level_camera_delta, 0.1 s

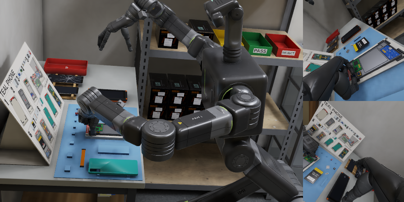R -77 632 1550, 0 100 0, -99 0 -11, 96, tips 15 -12 123, 21 106 124, 4 106 125, -13 107 122, -28 104 102. L -129 870 1291, 0 100 0, 15 0 -99, 3, tips 17 -33 107, 19 -58 108, 7 -44 65, -10 -41 58, -22 -41 53. Base. Camera 886, 5 48 87, 99 -11 0

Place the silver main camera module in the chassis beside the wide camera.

R500500500 L500500500500500500498t500499499i500502499m500500500r500500500l500500500 B500500500
